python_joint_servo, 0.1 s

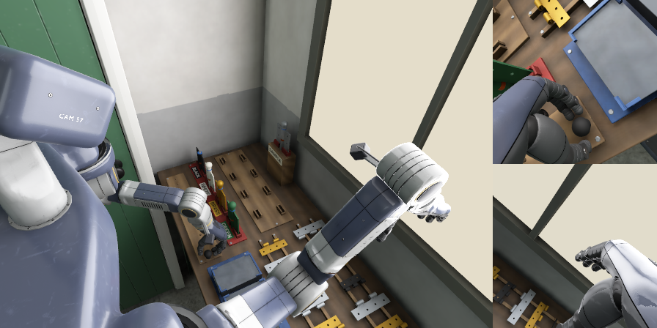R joints -10 68 15 87 -15 -115 -11, 581 -199 1259, 0 0 -100, 100 0 0, 96, tips 15 -12 123, 21 106 124, 4 106 125, -13 107 122, -28 104 102. L joints 85 42 -122 115 26 -79 37, 308 184 889, -40 7 -91, -90 13 41, 35, tips 15 -22 124, 23 -72 126, 6 -72 125, -10 -40 66, -21 -39 59. Torso joints 708. Base. Camera 111 -338 1749, 42 63 -66, 83 -55 0
right.servo_j([-0.174, 1.181, 0.254, 1.512, -0.258, -2.004, -0.195])
right.gripper.move(0.096)
right.move_thumb(0.015, -0.012, 0.123)
right.move_index(0.021, 0.106, 0.124)
right.move_middle(0.004, 0.106, 0.125)
right.move_ring(-0.013, 0.107, 0.122)
right.move_little(-0.028, 0.104, 0.102)
left.servo_j([1.477, 0.730, -2.125, 1.999, 0.460, -1.382, 0.644])
left.gripper.move(0.035)
left.move_thumb(0.015, -0.022, 0.124)
left.move_index(0.023, -0.072, 0.126)
left.move_middle(0.006, -0.072, 0.125)
left.move_ring(-0.010, -0.040, 0.066)
left.move_little(-0.021, -0.039, 0.059)
torso.move(0.708)
base.move(0.000, 0.000, 0.000)

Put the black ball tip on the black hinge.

left.servo_j([1.485, 0.729, -2.143, 1.983, 0.450, -1.358, 0.644])
left.move_middle(0.007, -0.072, 0.125)
left.move_little(-0.021, -0.040, 0.059)
